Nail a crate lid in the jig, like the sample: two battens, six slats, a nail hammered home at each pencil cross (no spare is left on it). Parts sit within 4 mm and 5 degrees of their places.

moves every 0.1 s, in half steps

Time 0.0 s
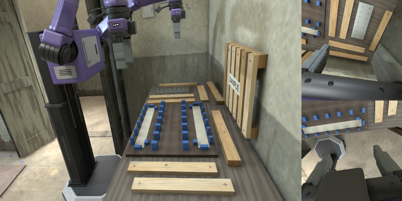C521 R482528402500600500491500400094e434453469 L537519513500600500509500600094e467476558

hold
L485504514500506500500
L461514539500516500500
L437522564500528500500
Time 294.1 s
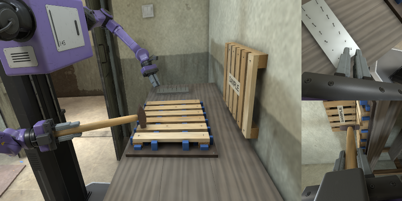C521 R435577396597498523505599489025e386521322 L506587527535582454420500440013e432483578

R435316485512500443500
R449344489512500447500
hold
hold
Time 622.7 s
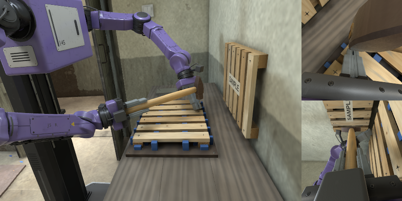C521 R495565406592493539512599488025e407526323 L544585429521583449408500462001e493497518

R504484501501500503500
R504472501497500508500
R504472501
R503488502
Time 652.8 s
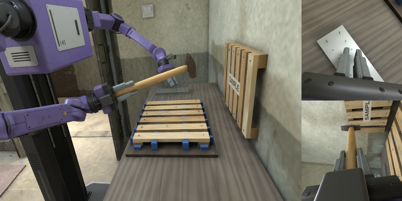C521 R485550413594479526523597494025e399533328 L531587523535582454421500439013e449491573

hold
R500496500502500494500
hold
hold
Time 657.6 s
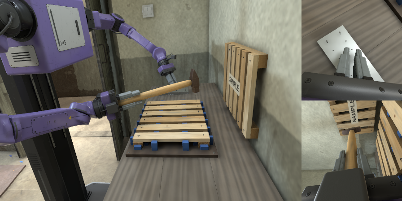C521 R488556414596484525517599499025e398536330 L531587523535582454421500439013e449491573

R485456497505500482500
hold
hold
hold
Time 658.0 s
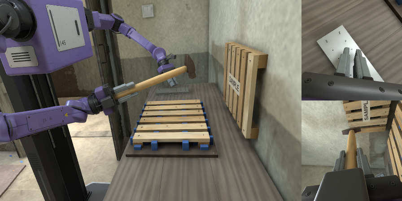C521 R486551413595478524522598501025e398535329 L531587523535582454421500439013e449492573

R496494499
hold
hold
R502492501506500499500
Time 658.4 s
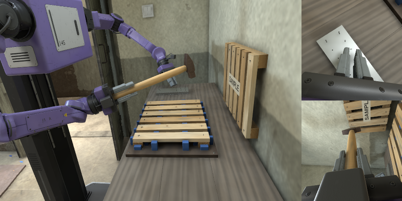C521 R486551413594478524522597501025e398535329 L531587523535582454421500439013e449492573

R511512502506500509500
R548630515495500547500
R580738525485500579500
R543632515492500540500e517534531
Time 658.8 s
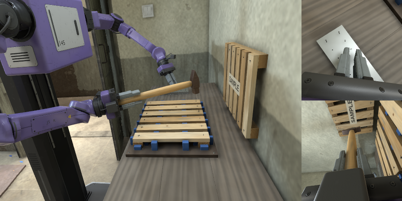C521 R491566415597499524501600499025e400538332 L531587523535582454421500439013e449492573

R474416492509500470500e482482483
R431320480515500442500e463454455
R444342483513500453500e473460462
R505530503499500509500e503508507
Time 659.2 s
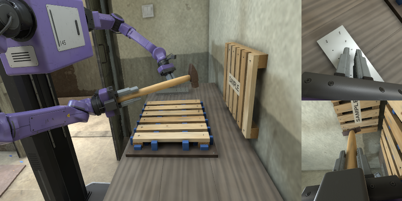C521 R487553414596484524516599503025e398535330 L531587523535582454421500439013e449491573

R571714524484500566500e537554552
R557662519489500548500e525542539
R489454498506498480500e491492492
R434324479514500444500
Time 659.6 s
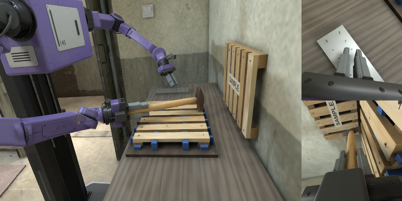C521 R494572416597503525498600498026e401540334 L532587523535582454421500439013e449491573

R437320479514500447500
R461394490
R487460498504500483500
hold
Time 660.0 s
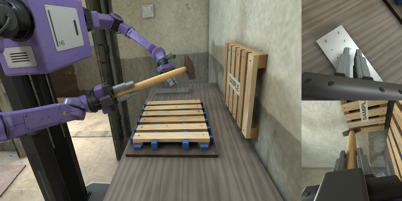C521 R486550413595481524518598504025e397534329 L531586523535582454421500439013e449492573

R502494501
hold
hold
hold
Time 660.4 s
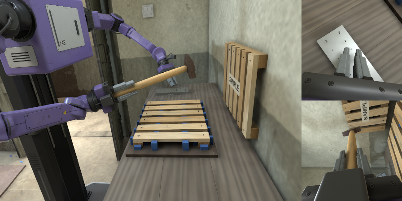C521 R486550413595481524519598504025e397534329 L531587523535582454421500439013e449492573

R496502499502498497500
R472526495507492507500
R442554492512486518500
R416576489515482527500
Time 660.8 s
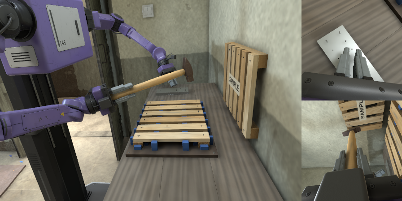C521 R483553413595485527514599507025e396532327 L531587523535582454421500439013e449492573

R408588486516480530500
R423600489513484523500
R447604493509488516500
R471584497507494507500
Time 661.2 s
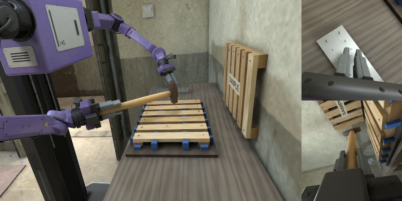C521 R470569411593498536497599514025e393527324 L531587523535582454421500439013e449492573

R487554498
hold
R497508501500500500510
R499502502500500500505
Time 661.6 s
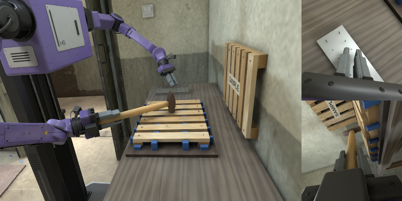C521 R468576411593500537494599515029e393529325 L531587523535582454421500439013e449492573

R500500500
hold
R500500500498500499500
R503500502489500495500e495504504
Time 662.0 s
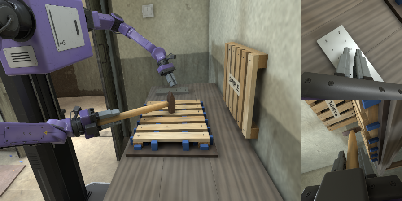C521 R468576411593500537494599515030e393529325 L531587523535582454421500439013e449492573

R508500506480500491500
R512500508470500487500
R513498509467498485500
R513498509464498485500
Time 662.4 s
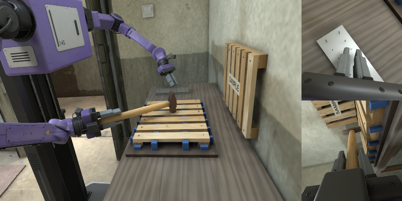C521 R470576412593500537500600502030e393530326 L531587523535582454421500439013e449492573

R512498508466498486500
R508498506475498490500
hold
R502500501495500497500
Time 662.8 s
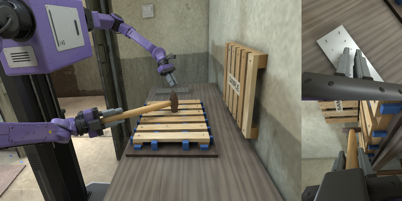C521 R471575413592500538506599486030e394530326 L531587523535582454421500439013e449492573

hold
hold
R502500501500500500470
hold
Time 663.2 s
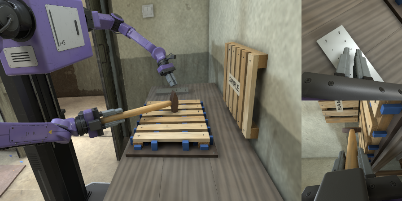C521 R471576413593500538506599486025e393531327 L531587523535582454421500439013e449492573

hold
hold
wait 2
R501492498
R500462500
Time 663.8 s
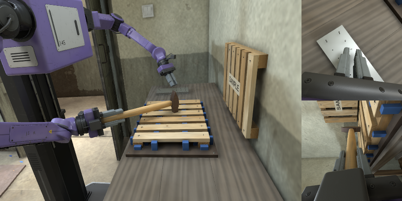C521 R471576413592501538505599485025e394530326 L531587523535582454421500439013e449492573

R500432500
R500432500
R500450500
R500476500
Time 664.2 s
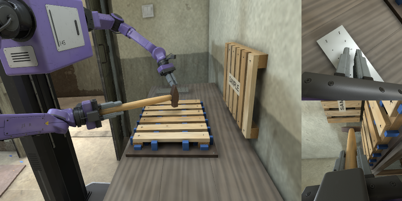C521 R471567413592502538504599485025e393526323 L531587523535582454421500439013e449492573

hold
hold
hold
R526464501507506486500
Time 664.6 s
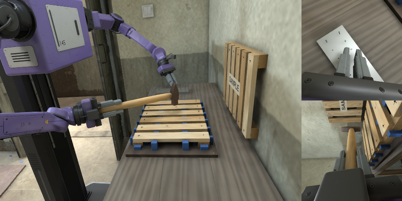C521 R471566413593502538504599485025e393526323 L531587523535582454421500439013e449492573

R555432501511512476500
R579402501517518468500e515542527
R584400501519518465500
R560424500516514472500
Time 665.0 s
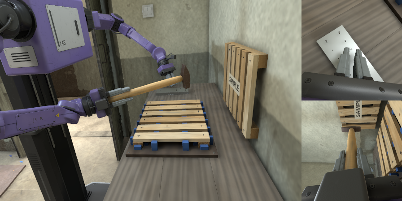C521 R483553413595486529517598492025e395530326 L531587523535582454421500439013e449492573

R542478502508508488500
R560622514492504536500
R581740526481500574500
R541628514490500537500e535530526
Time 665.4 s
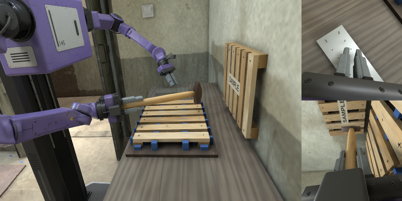C521 R493572415596507526496599487026e399537331 L531587523535582454421500439013e449492573

R471412492508498467500e501472477
R431322480514498444500
R448354484512498457500
R513556506498500518500
